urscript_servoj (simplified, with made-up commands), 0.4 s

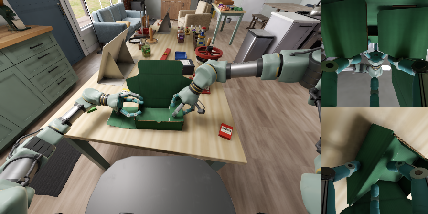R joints 106 34 -119 103 -82 55 135, 499 -86 845, 2 40 -92, 5 91 40, 58, tips 0 -39 146, 30 18 146, -31 18 146. L joints 45 40 -43 83 -69 82 18, 506 100 882, -7 -99 -13, 86 0 -51, 59, tips 0 38 147, 32 -19 147, -33 -19 146. Torso joints 262. Base. Head 0 47. Camera 104 0 1297, 68 0 -73, 0 -100 0
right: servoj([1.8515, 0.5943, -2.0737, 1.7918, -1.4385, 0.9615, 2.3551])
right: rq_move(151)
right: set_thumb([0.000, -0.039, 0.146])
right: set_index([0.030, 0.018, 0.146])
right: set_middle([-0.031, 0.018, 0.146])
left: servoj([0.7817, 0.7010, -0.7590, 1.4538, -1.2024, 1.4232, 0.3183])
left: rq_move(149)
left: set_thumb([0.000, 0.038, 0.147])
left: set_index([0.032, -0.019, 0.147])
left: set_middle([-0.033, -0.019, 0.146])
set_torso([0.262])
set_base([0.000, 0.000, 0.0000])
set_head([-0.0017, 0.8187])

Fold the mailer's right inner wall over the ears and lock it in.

right: servoj([1.9276, 0.3824, -2.1904, 1.7183, -1.5180, 1.1308, 2.4399])
right: rq_move(185)
right: set_thumb([0.000, -0.030, 0.146])
right: set_index([0.022, 0.012, 0.144])
right: set_middle([-0.021, 0.012, 0.144])
left: servoj([0.7531, 0.6949, -0.7553, 1.4484, -1.2019, 1.4152, 0.2809])
left: rq_move(120)
left: set_thumb([0.000, 0.039, 0.147])
left: set_index([0.058, -0.017, 0.145])
set_base([0.000, 0.000, -0.0001])
